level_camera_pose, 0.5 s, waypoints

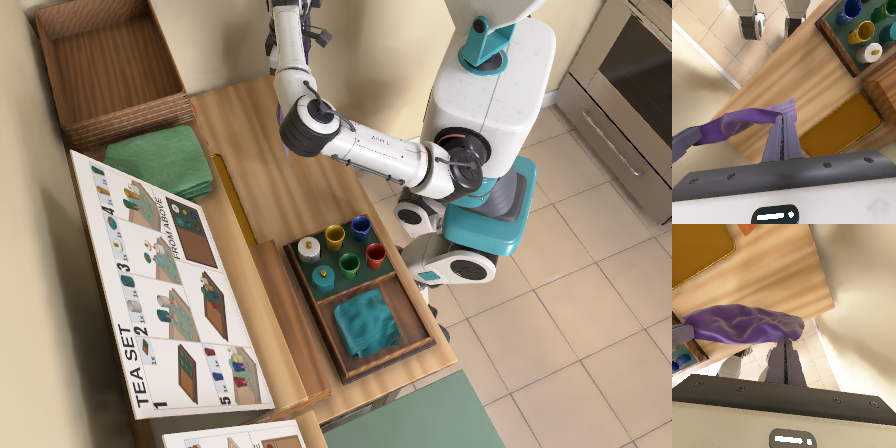R -53 957 1067, 3 100 -1, 18 0 98, 2. L -86 956 896, -1 100 1, -19 1 -98, 2. Base. Camera 1230, 2 87 49, 100 -3 0
R487739517503600499518500598002 L479739474499600501481501402002 B500500500

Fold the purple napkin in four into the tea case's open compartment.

R488732516500600501503499600000 L487732472500600500497500400000
